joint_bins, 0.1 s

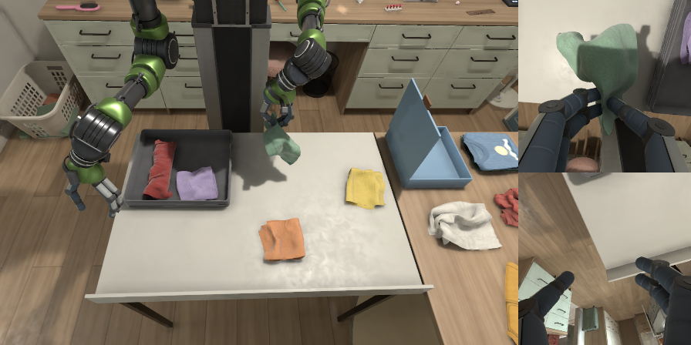R joints 11 -11 112 -36 -80 -80, 464 -351 162, 42 0 -91, 20 98 9, 77, tips 0 -48 145, 12 46 146, -12 46 146. L joints -8 -45 139 40 -87 97, 189 135 189, 3 0 -100, -1 -100 0, 2, tips 0 11 144, 12 -9 146, -12 -7 146. Torso joints 777. Base. Camera 828 35 868, -55 5 -83, 4 100 3

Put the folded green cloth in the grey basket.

128 128 128 128 128 128 157 128 128 128 128 128 128 128 128 128 138 127 126 128 124 118 1 128 128 128 128 128 128 128 128 128 128 128 128 128
